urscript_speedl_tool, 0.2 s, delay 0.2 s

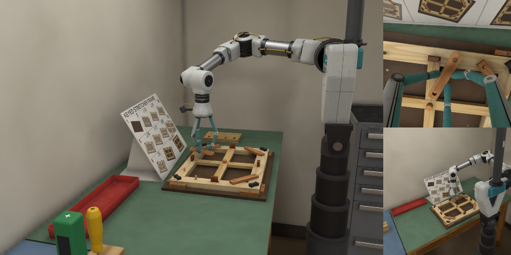R 35 486 1380, -1 100 -1, 63 1 78, 23, tips 0 -22 199, 13 8 198, -13 8 198. Base. Camera 556, -1 27 96, 100 2 0

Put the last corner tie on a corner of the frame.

speedl(in_tool([-0.126, -0.201, 0.002, 0.01, 0.00, 0.54]), a=5)
rq_move(244)
set_thumb([0.000, 0.000, 0.000])
set_index([0.000, 0.000, 0.000])
set_middle([0.000, 0.000, 0.000])
set_base([0.000, 0.000, 0.00])
